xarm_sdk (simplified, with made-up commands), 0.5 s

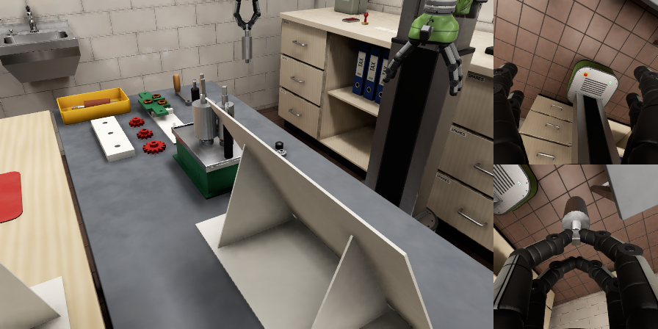R 454 -401 1070, 0 -1 -100, 87 -50 0, 2, tips 18 -8 146, 18 10 147, -18 4 145, -18 -5 145. L 456 336 1059, 0 0 -100, 32 -95 0, 126, tips 18 74 147, 18 -74 147, -18 -74 147, -18 74 147. Base. Camera 1255 808 1345, -47 -71 -52, -83 55 -1
right.set_servo_cartesian([454.3, -401.0, 1069.8, 179.9, 0.5, 60.1])
right.set_gripper_position(16)
right.move_thumb(18.4, -8.3, 146.4)
right.move_index(18.4, 10.0, 146.6)
right.move_middle(-18.4, 4.1, 144.8)
right.move_ring(-18.4, -5.0, 145.0)
left.set_servo_cartesian([455.6, 335.7, 1059.2, -179.9, 0.1, 18.6])
left.set_gripper_position(850)
left.move_thumb(18.4, 74.0, 146.6)
left.move_index(18.4, -74.1, 146.5)
left.move_middle(-18.4, -74.1, 146.5)
left.move_ring(-18.4, 74.1, 146.5)
base.move(0.0, 0.0, 0.0)

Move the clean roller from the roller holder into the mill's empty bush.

right.set_servo_cartesian([493.5, -295.1, 1095.8, 179.7, 0.1, 66.9])
right.set_gripper_position(0)
right.move_thumb(18.2, 21.7, 127.4)
right.move_index(19.4, -35.0, 110.6)
right.move_middle(-18.4, -33.8, 113.9)
right.move_ring(-18.4, 34.2, 113.8)
left.set_servo_cartesian([455.1, 336.2, 1059.4, -180.0, 0.1, 18.6])
base.move(0.1, 0.0, 0.0)
